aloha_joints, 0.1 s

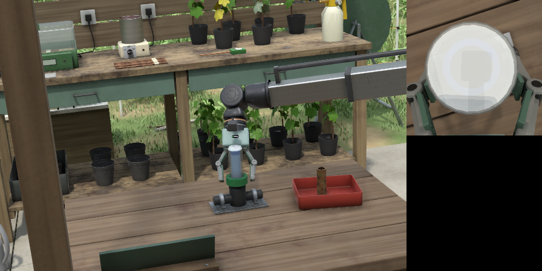R joints 11 83 191 191 35 -89 -102, 874 -30 81, 2 58 -81, 100 -2 1, 72. Torso joints 702. Base. Camera 834 1679 770, 7 -95 -31, -100 -5 -7
[0.196, 1.444, 0.191, 0.191, 0.614, -1.562, -1.788, 0.75, 0.702, 0.000, 0.000, 0.000]

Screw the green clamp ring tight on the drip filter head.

[0.156, 1.454, 0.228, 0.228, 0.475, -1.872, -2.260, 0.75, 0.702, 0.000, 0.000, 0.000]
